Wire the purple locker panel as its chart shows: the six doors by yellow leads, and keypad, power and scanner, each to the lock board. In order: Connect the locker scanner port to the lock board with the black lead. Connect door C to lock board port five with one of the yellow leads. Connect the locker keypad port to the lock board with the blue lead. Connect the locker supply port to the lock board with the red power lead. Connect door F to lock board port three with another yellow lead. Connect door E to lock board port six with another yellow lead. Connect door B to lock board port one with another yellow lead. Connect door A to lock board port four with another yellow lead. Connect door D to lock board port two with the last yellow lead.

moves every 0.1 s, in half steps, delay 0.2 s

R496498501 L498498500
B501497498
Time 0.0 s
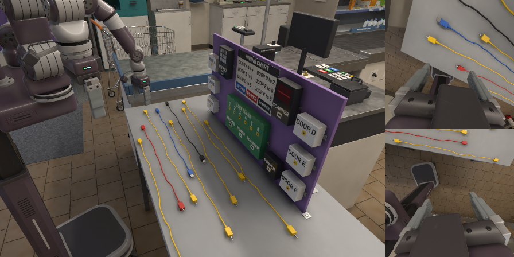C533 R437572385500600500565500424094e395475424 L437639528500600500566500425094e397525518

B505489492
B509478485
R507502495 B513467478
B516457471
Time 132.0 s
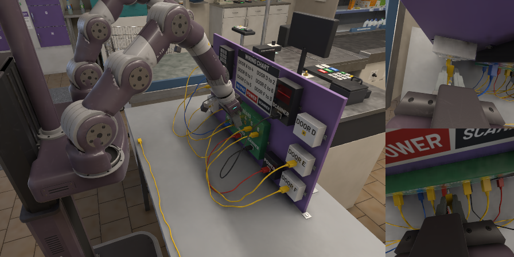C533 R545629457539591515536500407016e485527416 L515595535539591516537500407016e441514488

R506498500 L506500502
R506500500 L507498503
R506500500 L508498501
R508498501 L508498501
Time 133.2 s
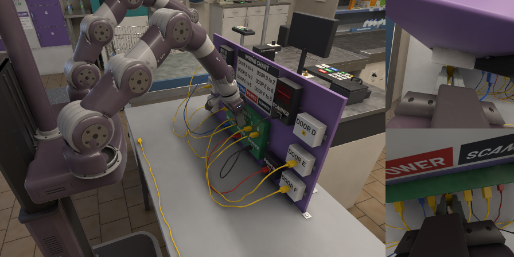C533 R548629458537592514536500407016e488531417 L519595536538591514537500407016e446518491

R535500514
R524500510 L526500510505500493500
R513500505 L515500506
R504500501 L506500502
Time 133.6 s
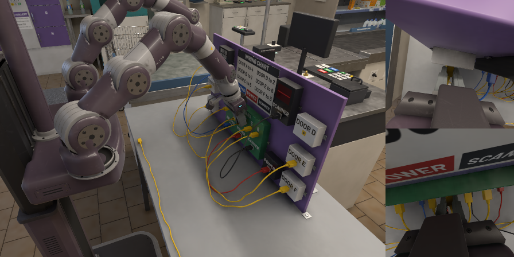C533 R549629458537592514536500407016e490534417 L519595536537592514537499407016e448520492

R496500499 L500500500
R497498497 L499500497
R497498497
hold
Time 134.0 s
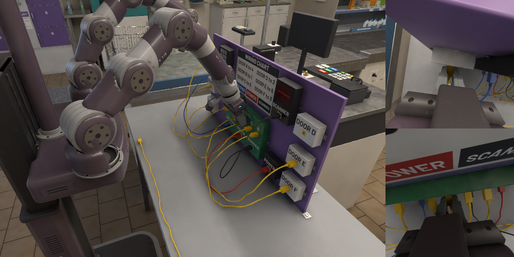C533 R549629458539591515536500407016e488530416 L519595536539591515537500407016e445517491

hold
R499498497500500500511 L499500497500500500511
R497494497500500500518 L494496498500500500518
R482472491 L480474492
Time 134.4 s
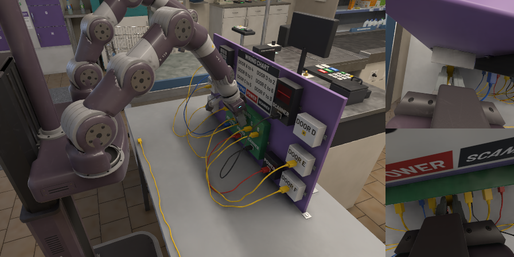C533 R549629458539591515536500407016e488530416 L519595536540590516537500407016e444516490

R465448484502502501500 L467448485501498498500
R447438470507506503500 L460438482497488490500
R436442455515510506500 L461446480493478484500
R433470436515516510500 L458474477489470485500
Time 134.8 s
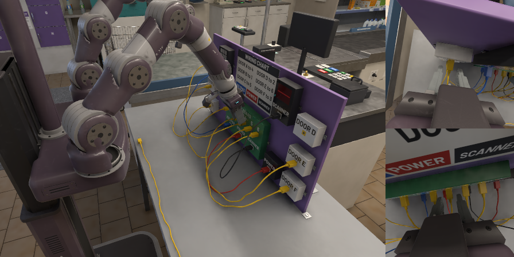C533 R545623457539591516535501406034e484525414 L515589535541590516538499408034e440513488

R435498420512520513500 L454504471484468487500
R439516411509522516500 L453528468481468493500
R440522409507526516500 L454538471481468494500
R443526406506530513500 L455542471483468495500
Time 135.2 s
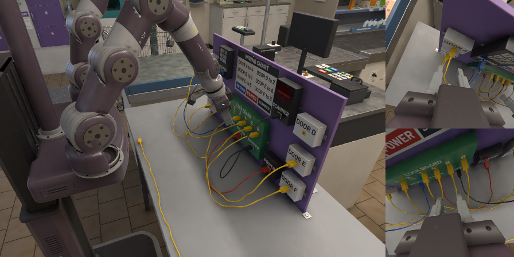C533 R531618443535591521524513404034e476513404 L505586530547587518556486419034e430506482

R449528402506532513500 L454544471482468497500
R457528403504534512500 L454544469482468497500
R467528405503536510500 L455544471484468498500
R475528406501538507500e503508467 L455546471485468500500e497498497
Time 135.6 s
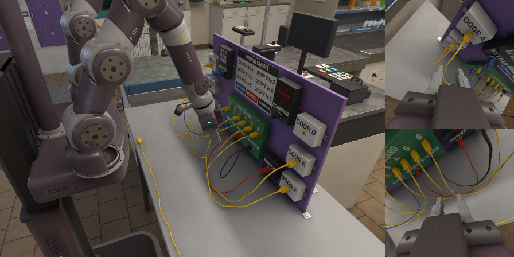C533 R520623423531593519501519402034e473509396 L496595524545588517573474437034e426505479

R482528405498538506500e508508469 L454546471485466500500e501494498
R488528407496538505500e517512473 L452548470487464501500e503496499
R494528407497540503500 L449546471488464504500
R492530408496540500500e524518473 L448550468488466504500e506500500
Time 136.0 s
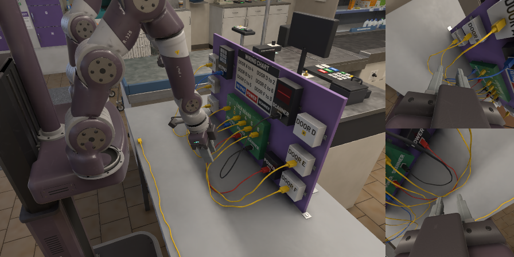C533 R515629405530595511474519406034e474509390 L486605518542589518586467461034e424504478

R492530408496540500500 L446552468490464504500
R490528412494538500500 L444554469491464507500
R490528412491538501500 L444554469492466510500
R486528410491540501500 L440558467493466512500
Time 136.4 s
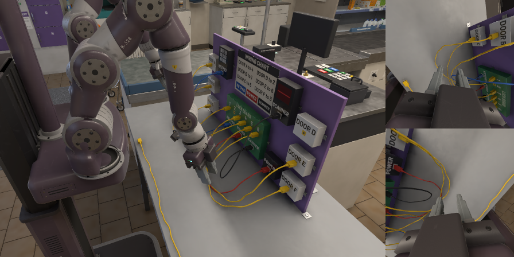C533 R514635386531595501448518416034e479512383 L476616512534592520594468488034e426505478

R484528412489540500500 L438560466495464513500e534520507
R480528410487538499500 L435562463498466516500
R476526410487538499500 L431564462501468520500
R473526412487538501500 L427568462506472524500
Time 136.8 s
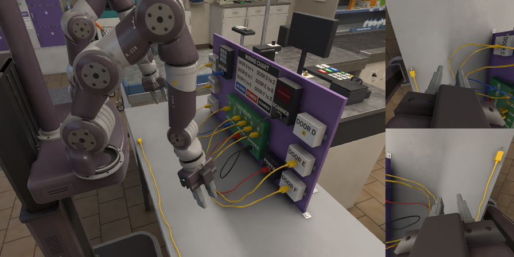C533 R511641368528595487427513433034e486517377 L463629505521595523596476514034e430508478

R470528413484536502500 L425568461509476527500
R471536417482534501500 L432572466515484528500
R473546427481530503500 L442576472519490527500
R481554451485520505500 L463570485516494519500
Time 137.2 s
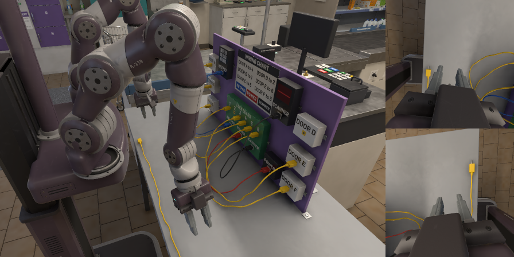C533 R506647350522593471412507453034e492523368 L448644497498596529594492532034e444518479

R490554481490508504500 L484558496511496511500
R495534496 L496534500
R496512500497500501500 L497512501
L497500501501500498500
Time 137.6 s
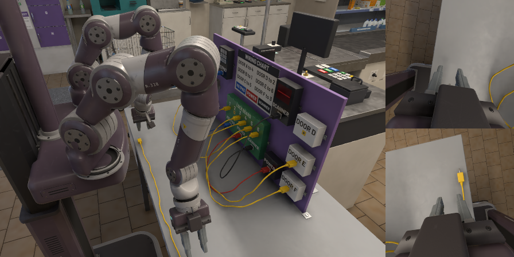C533 R503658341515591461407500464034e502536363 L442658494484591539593500536034e461536474

hold
hold
hold
hold
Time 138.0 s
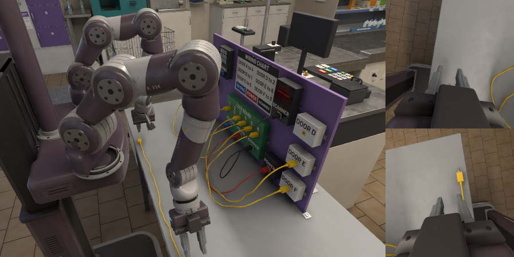C533 R502659341515591461407500464034e503538364 L442658494485590540593500536034e462538473

hold
R497496503 L497500503
hold
R499498502
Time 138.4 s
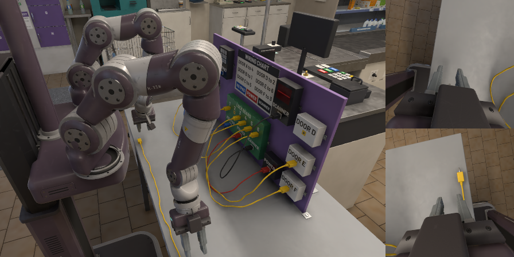C533 R503659342515591460407500464034e503538364 L442659494485591540593500536034e462538473

hold
hold
Re490498498 B498497500
B492487498
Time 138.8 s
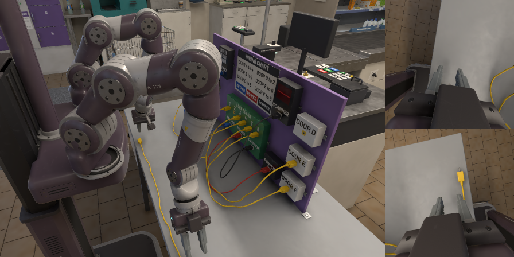C533 R503659342515591460407500464034e503538364 L442659495485591540593500536034e462538474

B485476496
B480469495
L498494488 B482472496
B490484498
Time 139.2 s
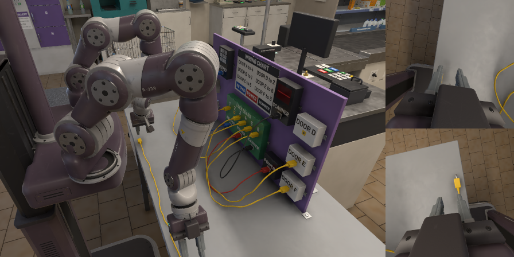C533 R501658334515590460407500464034e501538358 L441659488485591539593500536034e461538468

Re493498502
hold
hold
hold
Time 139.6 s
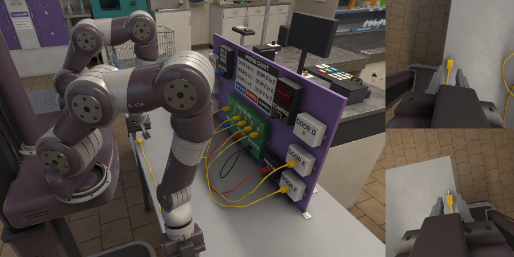C533 R499659325515591461406500465034e498537348 L440658479486590540594499535034e460538459

hold
hold
hold
hold
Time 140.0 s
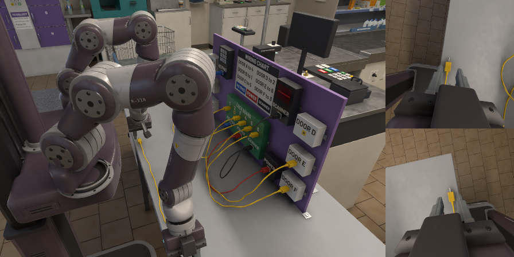C533 R499659326515591460406500465034e498537349 L441658479486590540594500535034e460538459

L499500504
hold
R497502497 L496500500
R496514494 L489508506500498500500
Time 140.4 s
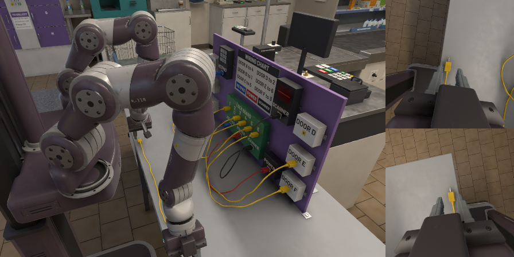C533 R499659326515591460406500465034e498538349 L441659480485591540594500535034e460538459

R494520493500498500500 L487516510
R494512498 L493520508
R497506501 L494520504
R498512499 L496516500
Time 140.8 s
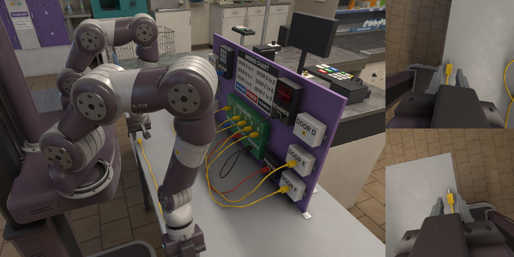C533 R499662325515591460407499464034e500540347 L439661481485591540593500536034e460540461

R496520499 L498514499
R498520499 L500514500
R499516502 L499516502
R497516501 L497518501
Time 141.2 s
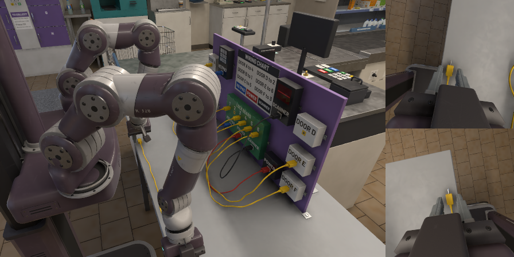C533 R499665325515591460407500464034e501544347 L439665481485590540593500536034e462545461

R497514501 L497514501
L498508499
hold
hold
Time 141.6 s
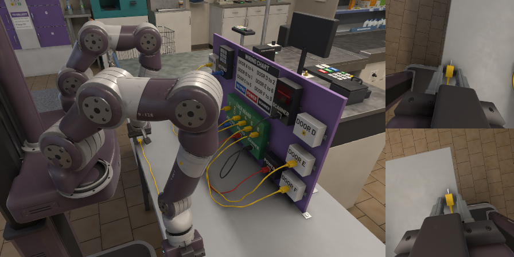C533 R499667325515590460407500464033e502547347 L439667481485590540593499536034e463548462

R498506499 L498504499
R498502499502500501466 L498502499497500501466
hold
hold
L496500500500500500500
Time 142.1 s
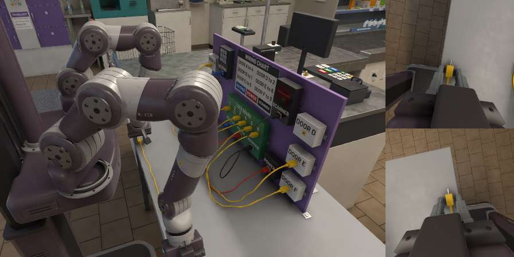C533 R499667325515591461407500464017e502547346 L440667481485591540593499536017e463548462

R497496501 L496496499
R495474507500498500500 L498472493496502499500
R497446514504496500500 L508446486493506497500
R510426525509486499500 L525436484488514491500
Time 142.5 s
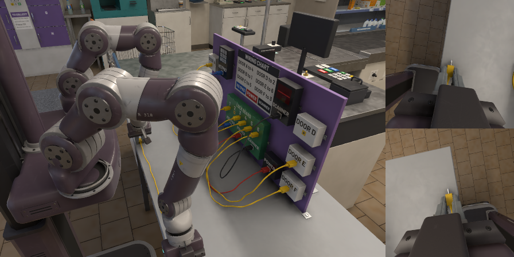C533 R499667325515591461407500464016e502547346 L439667481485591540593500536016e462547462

R528418534514478497500 L547440484484520485500
R546418541515470495500 L565448487481526482500
R559424542514466492500 L575456490484528481500
R563428542512466492500 L579460494488532482500
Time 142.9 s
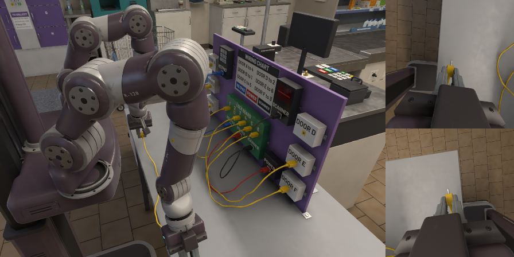C533 R501654330519593468410503456016e494531349 L445655478494594533596496527016e455532460

R561428541509466493500 L580460492489534483500
R560430540507464492500 L576460493491534486500
R560432540505464491500 L573460494494534487500
R558432538505464491500 L571462493496536488500
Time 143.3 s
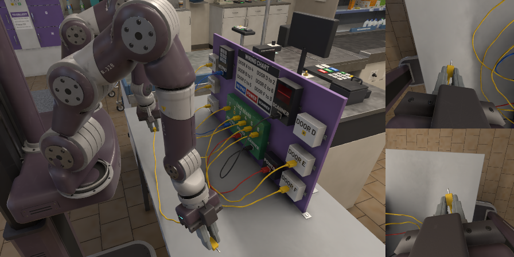C533 R514638339530593481424512436016e482516352 L461646476513596523599486505016e446522460

R557432537503464493500 L569462493498536489500
R555434534500464494500 L567464494502536490500
R553434535498464493500 L566464496504536491500
R552434537498464493500 L564464495505536493500
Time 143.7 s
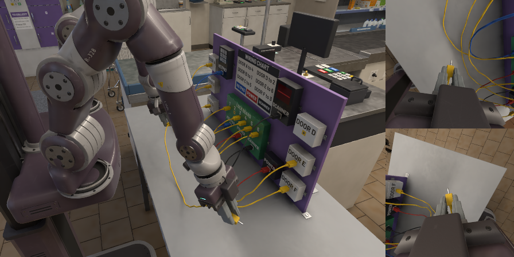C533 R526625346539592493444517419016e473509354 L477639475525595515596478481016e442518459

R549434538498464493500 L562462494507536494500
R550436537496464494500 L562464494508536495500
R551438535496464494500e486506508 L564464495510536495500
R552438533494464493500e490510505 L564464495512536496500
